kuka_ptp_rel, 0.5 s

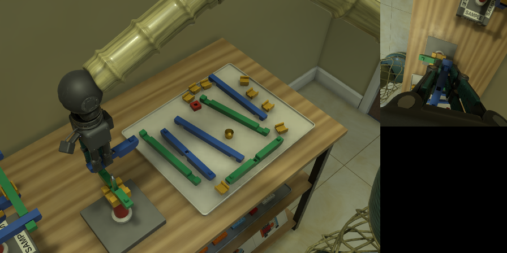R joints 117 -1 53 72 -51 -68 -4, 828 172 304, 2 0 -100, 86 -51 1, 19. Torso joints 705. Base. Camera 420 650 1147, 22 -59 -78, -94 -34 0

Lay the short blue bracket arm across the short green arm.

PTP_REL {A1 -0.54, A2 -2.85, A3 -0.09, A4 -2.27, A5 1.04, A6 -0.05, A7 0.67}
GRIP(10.4)
